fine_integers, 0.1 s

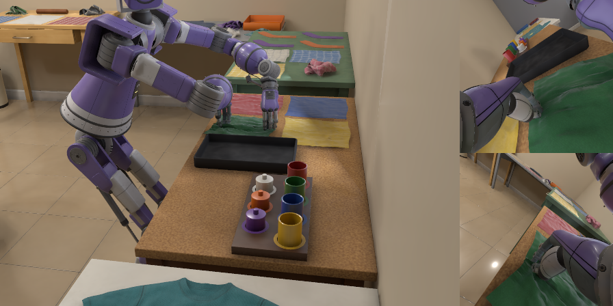R 312 156 815, 0 2 -100, 1 100 2, 0, tips 16 46 122, 22 57 125, 4 54 124, -12 52 122. L 496 146 821, 0 -1 -100, -17 99 -1, 0, tips 14 -48 123, 22 -54 126, 3 -52 124, -13 -54 123. Base. Camera 669 -1558 1541, -17 88 -44, 98 17 -2
31198,15556,81451,234,31382,329,0,1618,4552,12170,2160,5661,12510,418,5391,12369,-1248,5169,12181,49648,14599,82089,-2701,31282,-233,0,1443,-4762,12343,2213,-5430,12639,349,-5162,12415,-1314,-5440,12269,0,0,0

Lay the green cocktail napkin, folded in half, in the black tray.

31144,15502,81219,234,31393,280,0,1835,6728,11055,1991,3931,11785,453,4864,12109,-1249,5163,12183,49581,14485,82290,-2565,31302,-621,4198,1543,-1662,12443,2313,-7730,12539,350,-7662,12515,-1314,-7640,12269,5,-6,0
